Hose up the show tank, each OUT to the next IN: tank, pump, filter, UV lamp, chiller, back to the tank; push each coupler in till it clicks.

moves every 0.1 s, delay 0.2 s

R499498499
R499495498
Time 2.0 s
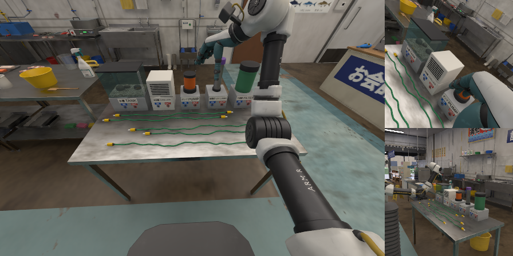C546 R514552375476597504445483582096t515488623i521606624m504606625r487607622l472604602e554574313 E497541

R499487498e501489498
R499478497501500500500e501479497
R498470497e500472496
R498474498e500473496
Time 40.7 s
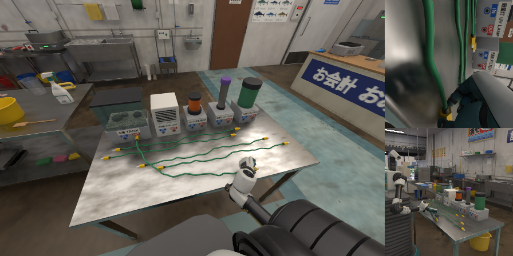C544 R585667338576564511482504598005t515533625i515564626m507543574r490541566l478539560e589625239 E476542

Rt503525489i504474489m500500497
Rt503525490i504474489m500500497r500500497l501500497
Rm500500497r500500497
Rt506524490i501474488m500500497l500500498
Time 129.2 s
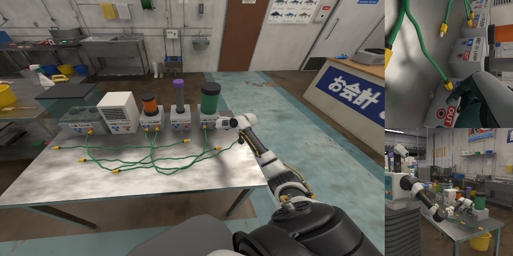C544 R550646399516577562402507517023t515521624i515573625m506544574r490541566l478539559e585616291 E476542

R532498490503519494500
R532502492503519493500
R531506492502519493500t500501500
R530509493502520493500
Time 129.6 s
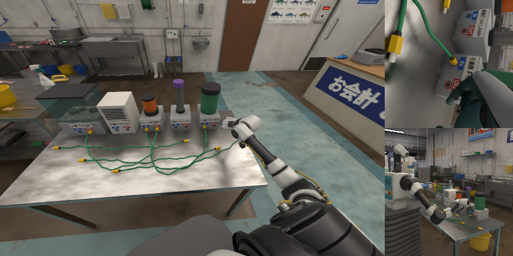C544 R564645395539572558410514542023t515521624i515573625m506544574r490541566l478539559e591615284 E476542

R529512495503519493500
R525516496503519493500
R521519497502518494500
R513518498502514495500
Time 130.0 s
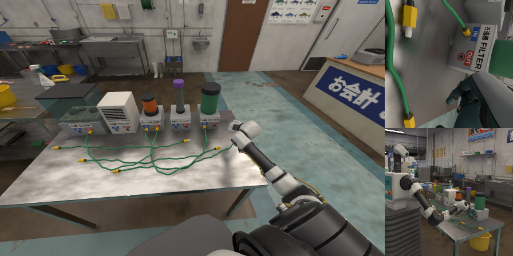C544 R575650393557566549424520562022t515521624i515573625m506544574r490541566l478539559e590618281 E476542

R506514499501509496500
R501507499
hold
hold
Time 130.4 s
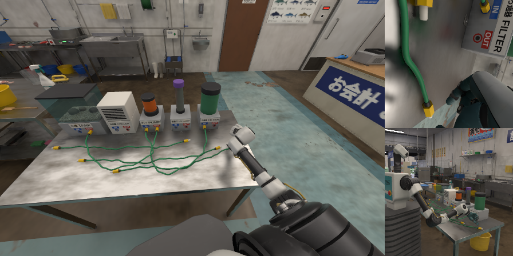C544 R581657392569562539438522575022t515521624i515573625m506544574r490541566l478539559e582624280 E476542

R502505502500502500500
R505513505500504500500
R505519506500504500500
R504520505500503500500t500505500i500495500
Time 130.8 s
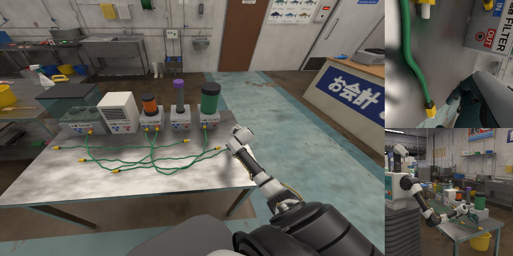C544 R582658393570562537439523576022t515521624i515573625m506544574r490541566l478539559e580625280 E476542

R503516503
R502510501501501500500t500505500i500495500
R501504500t500504500i500495500
Rt499504500i500496500
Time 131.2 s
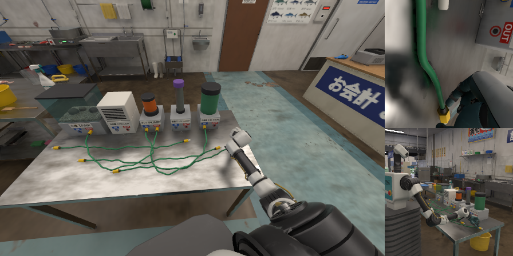C544 R584666395571562535442523578015t515526624i515569625m506544574r490541566l478539559e575627282 E476542

Rt500504500i501495500
R501502498t500504500i501494500
Rt500504500
Rt500505500i501494500
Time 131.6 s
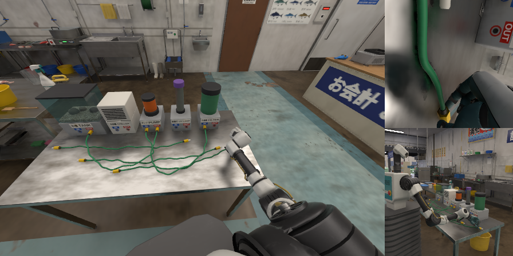C544 R584666395571561535442521579008t515531624i515564626m506544574r490541566l478539559e575627282 E476542

Rt500505498i501492498
Rt502515495i503483494m500500497r500500497l501500498
Rt503524490i505474489
Rt503526489i505474488m500500497r500500497l501500497
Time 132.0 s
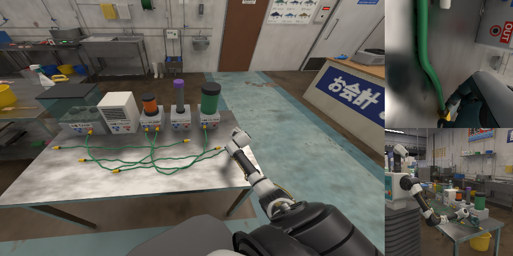C544 R584666395571561535442521579006t515532625i515562626m506544574r490541566l478539559e575627282 E476542

Rt503527489m500500497r500500497
Ri505474489m500500497l500500498
Rm500500497r500500497l500500498
Rm500500497r500500497l500501498
hold
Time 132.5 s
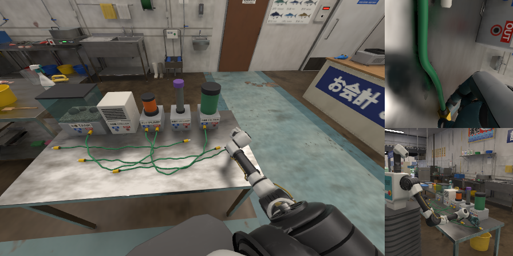C544 R584666395571561535442522579004t515533624i515560625m506544569r490540561l479539555e575627282 E476542

R499496498501500498500m500500497r499501497l500501498
R498487498504499494500
R496477498507495492500t503523491i504477490m500500497l500501498
R493471497509490492500t502515495i503485495m500500497r500501498
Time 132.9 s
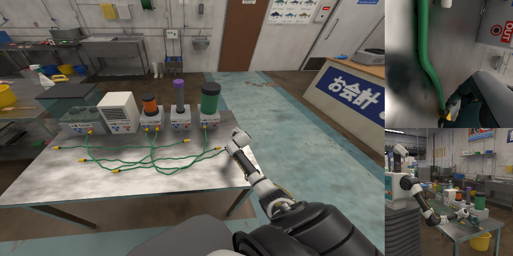C544 R584666395572559536443522579004t515533624i515561625m506544566r490541558l479540553e575628281 E476542

R490471496509486494500t502512496i502488496m500501498
R487473495508483496500r500502499l500501499
R483476495506481498500
R478479496505481500500
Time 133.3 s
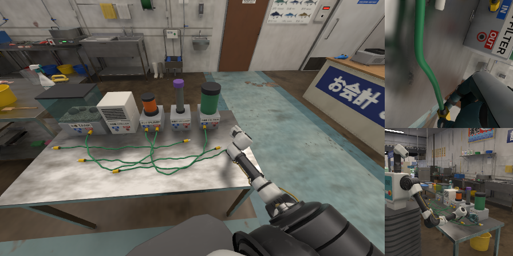C544 R582656395572548550435519574005t516533624i516561626m506545563r490542556l478541551e580627277 E476542

R474481496504480502500
R471484497503480503500
R470487498502480504500t501515496i502485495
R468490499501481505500t502518494i503483493
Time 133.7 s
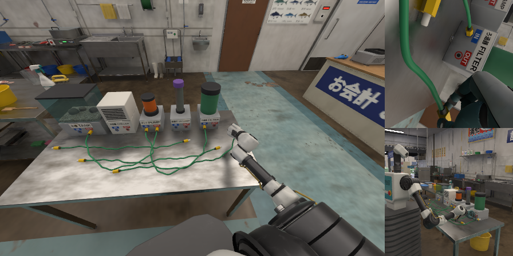C544 R573648394556543571418515555005t516532624i516561626m506545563r490543556l478542551e590622272 E476542

R468493501499481505500t502521493i503480493
R468496504498481506500t503524491i504478491
R470500507496481506500t503526490i504476490
R472503509493482505500t503527489i504474489
